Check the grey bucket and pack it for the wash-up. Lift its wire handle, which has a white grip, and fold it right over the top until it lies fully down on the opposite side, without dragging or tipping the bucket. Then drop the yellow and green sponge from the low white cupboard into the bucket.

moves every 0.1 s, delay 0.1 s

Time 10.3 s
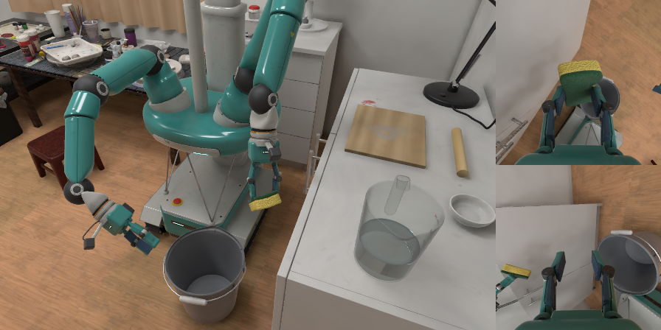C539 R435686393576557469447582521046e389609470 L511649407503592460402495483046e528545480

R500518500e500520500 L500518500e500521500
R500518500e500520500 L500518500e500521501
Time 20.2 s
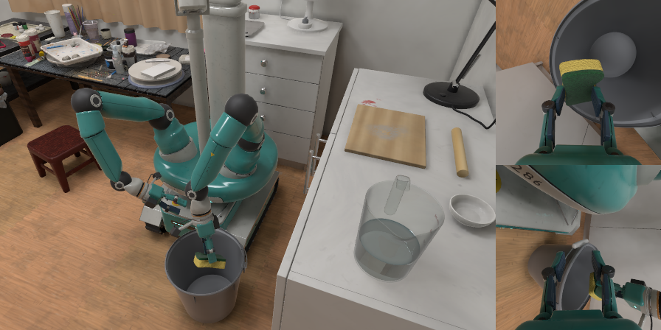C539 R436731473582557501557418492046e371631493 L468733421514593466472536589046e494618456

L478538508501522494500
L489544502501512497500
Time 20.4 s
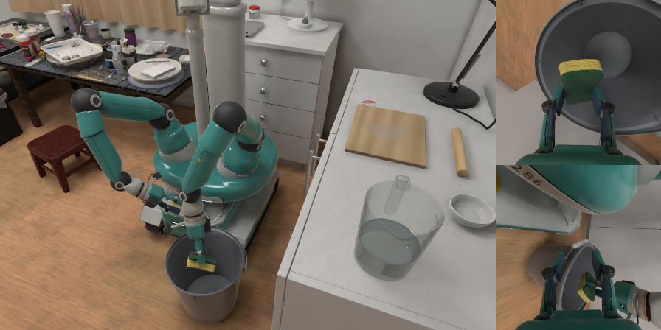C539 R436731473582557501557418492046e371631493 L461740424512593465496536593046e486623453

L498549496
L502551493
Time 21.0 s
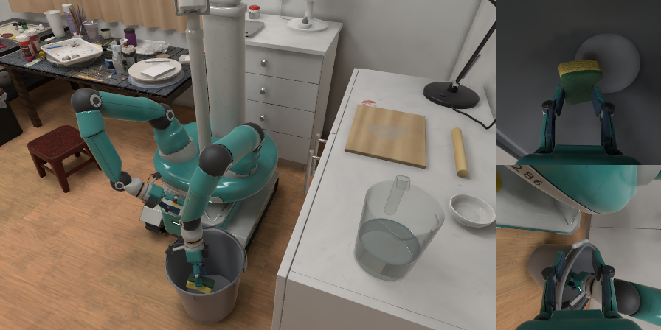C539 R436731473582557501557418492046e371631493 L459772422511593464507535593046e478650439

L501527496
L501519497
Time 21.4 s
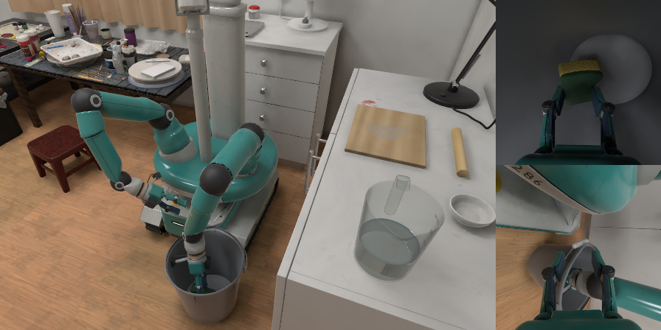C539 R436731473582557501557418492046e371631493 L459785420510593464507535593046e477663435

hold
L500498500
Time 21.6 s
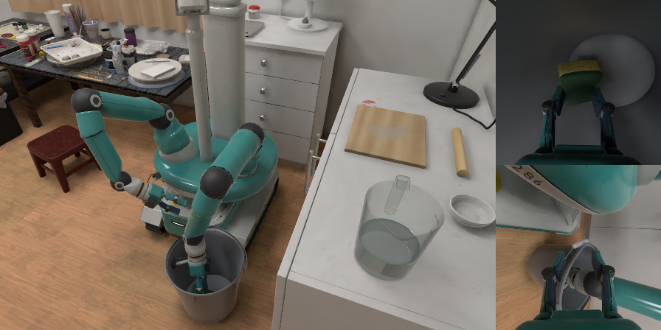C539 R436731473582557501557418492046e371631493 L459787420510593464507535593046e478665435

hold
L500499500500500500532
hold
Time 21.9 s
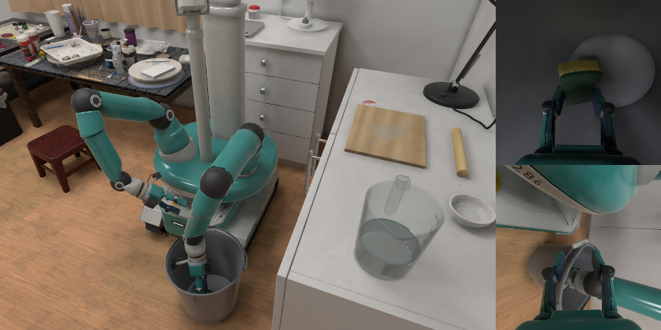C539 R436731473582557501557418492046e371631493 L459787420510593464507536593046e478665435

hold
L500498500
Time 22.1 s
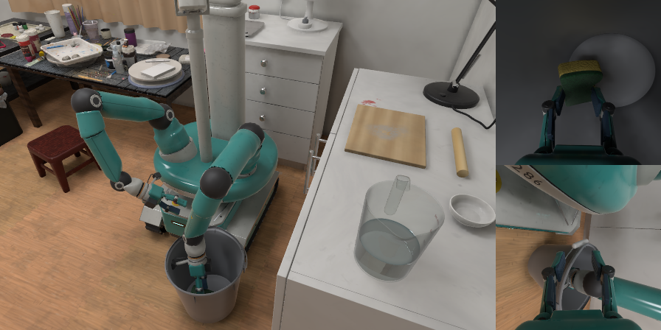C539 R436731473582557501557418492046e371631493 L459787420510593464507536593047e477665435

hold
hold
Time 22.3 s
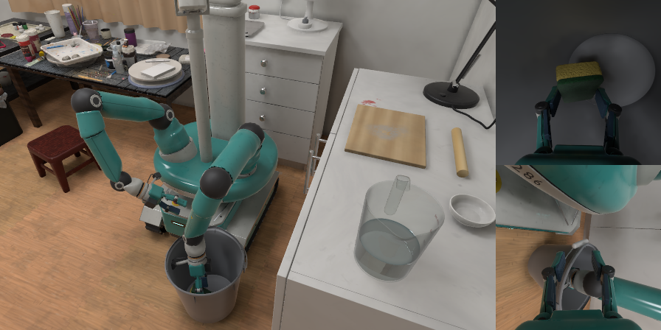C539 R436731473582557501557418492046e371631493 L459787420510593464507536593066e477665435

hold
hold
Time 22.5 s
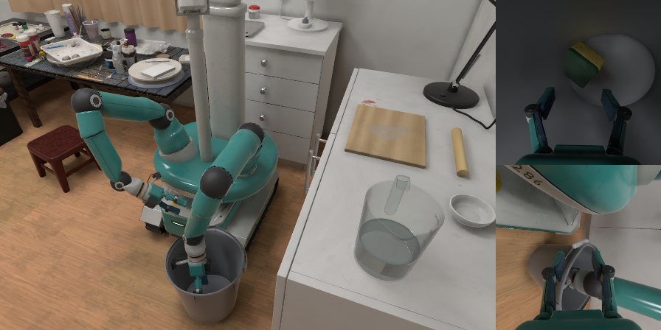C539 R436731473582557501557418492046e371631493 L459787420510593464507536593078e478665435

L500498500
L500492501
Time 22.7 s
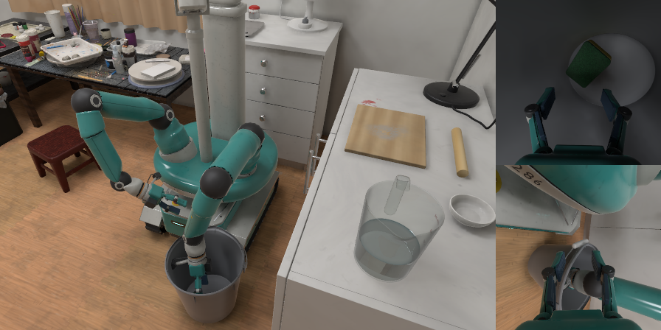C539 R436731473582557501557418492046e371631493 L459787420510593464507536593078e478665435

L499484502
L499470503
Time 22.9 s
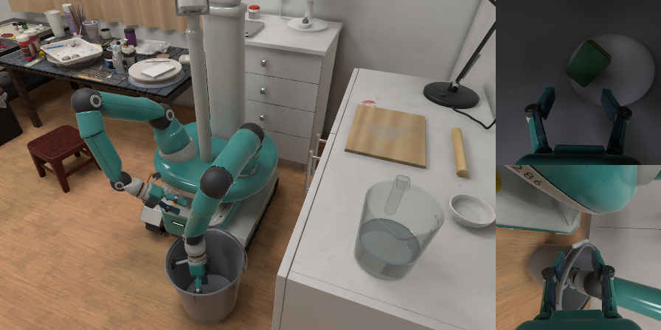C539 R436731473582557501557418492046e371631493 L459786420510593464507536593078e478664435

L499458505
L498446506
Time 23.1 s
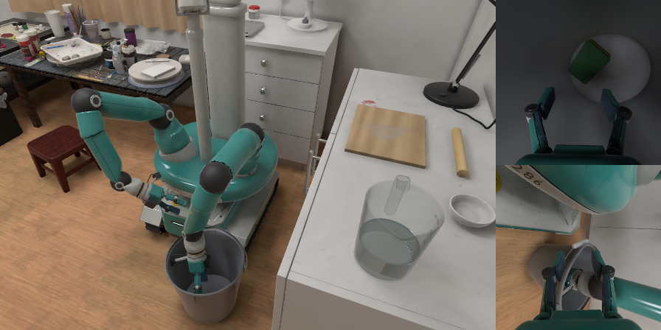C539 R436731473582557501557418492046e371631493 L459780420510593464507536593078e478659436

L497441507
L497438508
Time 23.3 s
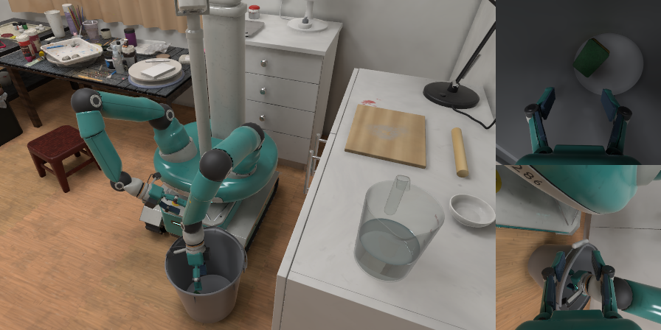C539 R436731473582557501557418492046e371631493 L459769422510593464507536593078e478648439

L498438508
L498441508
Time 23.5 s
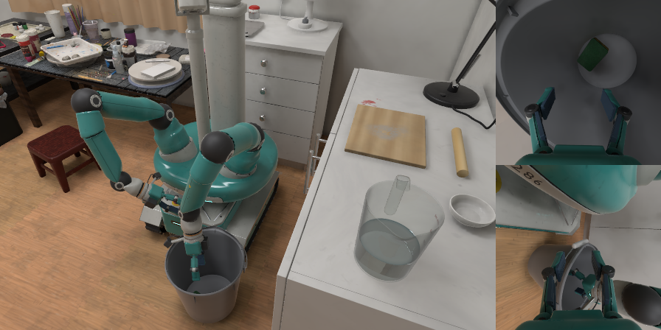C539 R436731473582557501557418492046e371631493 L458756423510593464507536593078e480636445

L498446507
L498455506
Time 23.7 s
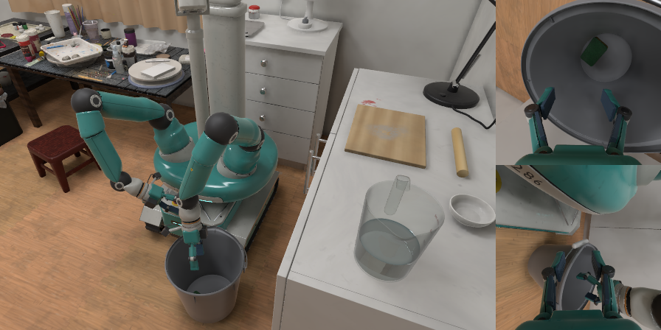C539 R436731473582557501557418492046e371631493 L458744425510593463507536593078e483625451

L499464504
L499475503
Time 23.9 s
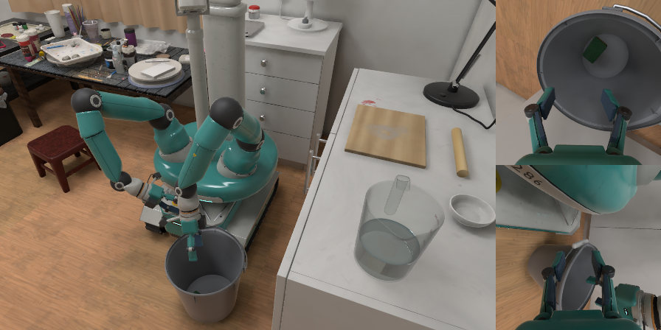C539 R436731473582557501557418492046e371631493 L457734426510593464507536593078e486618458

L499484502
L500492501
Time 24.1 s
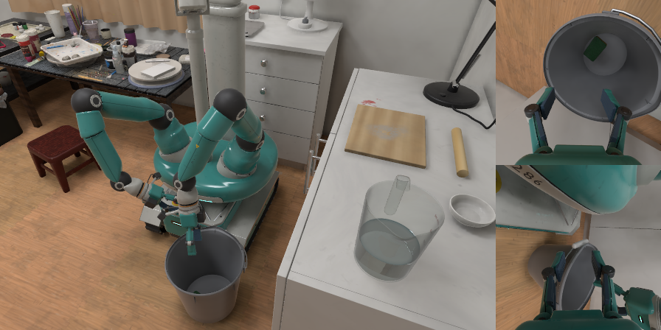C539 R436731473582557501557418492046e371631493 L457728427510593464507536593078e489614461

hold
L500499500
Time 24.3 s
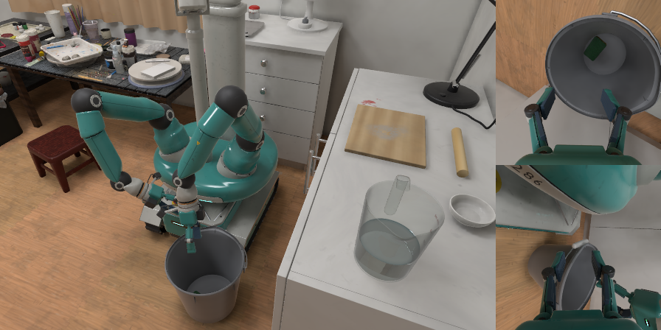C539 R436731473582557501557418492046e371631493 L457727427510593464507536593078e489613462

hold
hold
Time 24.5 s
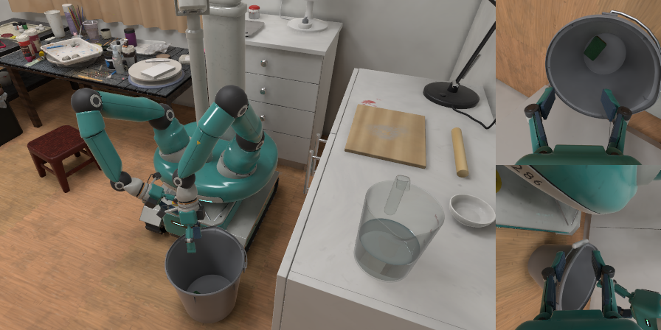C539 R436731473582557501557418492046e371631493 L457727427510593464507536593078e489613462

hold
hold
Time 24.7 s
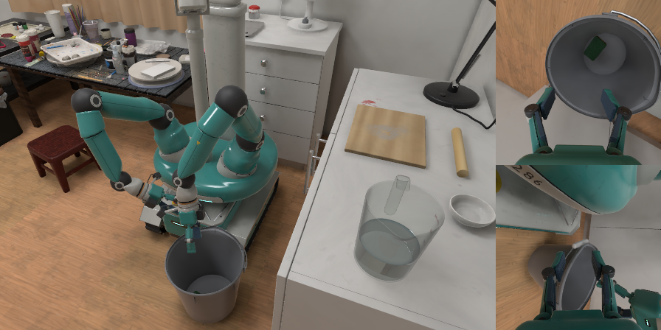C539 R436731473582557501557418492046e371631493 L457727427510593464507536593078e489613462

hold
hold
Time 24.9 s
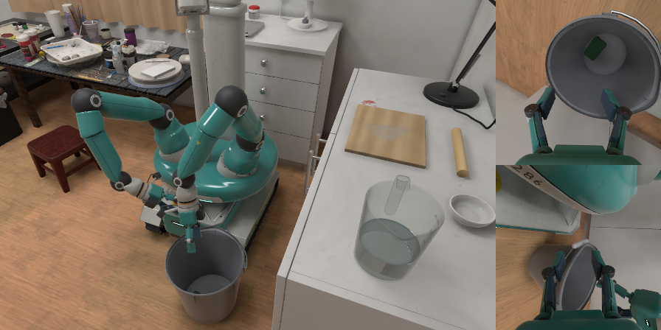C539 R436731473582557501557418492046e371631493 L457727427510593464507536593078e489613462

hold
hold
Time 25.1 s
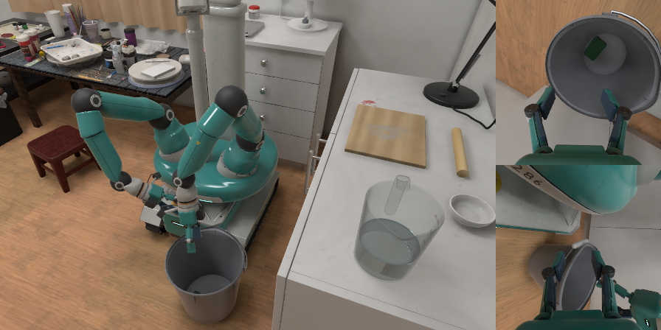C539 R436731473582557501557418492046e371631493 L457727427510593464507536593078e489613462

done
